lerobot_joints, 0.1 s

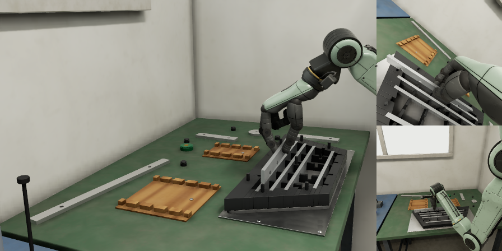R joints -28 5 122 -21 -95 27, 531 171 104, 1 -2 -100, 99 -13 1, 3, tips 20 44 148, 31 66 150, 8 66 150, -14 52 67. Torso joints 726. Base. Camera 426 1174 417, 31 -92 -25, -95 -31 -4
{"j1.pos": -27.8, "j2.pos": 4.6, "j3.pos": 122.2, "j4.pos": -21.4, "j5.pos": -94.5, "j6.pos": 27.2, "grip.pos": 2, "thumb_x.pos": 19.7, "thumb_y.pos": 44.1, "thumb_z.pos": 148.5, "index_x.pos": 31.4, "index_y.pos": 65.5, "index_z.pos": 150.1, "middle_x.pos": 8.2, "middle_y.pos": 66.1, "middle_z.pos": 149.9, "ring_x.pos": -13.6, "ring_y.pos": 51.8, "ring_z.pos": 67.3, "t1.pos": 726.4, "forward.pos": 0.0, "left.pos": 0.0, "turn_left.pos": 0.0}

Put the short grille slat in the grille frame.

{"j1.pos": -24.3, "j2.pos": -2.8, "j3.pos": 130.9, "j4.pos": -19.6, "j5.pos": -95.5, "j6.pos": 23.2, "grip.pos": 0, "thumb_x.pos": 21.6, "thumb_y.pos": 60.8, "thumb_z.pos": 143.3, "index_x.pos": 29.0, "index_y.pos": 55.7, "index_z.pos": 146.2, "middle_x.pos": 7.5, "middle_y.pos": 58.0, "middle_z.pos": 145.9, "ring_x.pos": -13.6, "ring_y.pos": 52.3, "ring_z.pos": 67.3, "t1.pos": 726.5, "forward.pos": 0.1, "left.pos": 0.0, "turn_left.pos": 0.0}
